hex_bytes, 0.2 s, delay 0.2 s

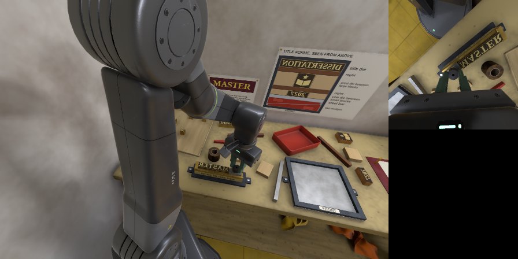R 152 526 367, 0 100 0, -68 0 73, 24. Camera 604, 0 68 73, 100 0 0

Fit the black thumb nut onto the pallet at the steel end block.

8047FE806800800800DEE
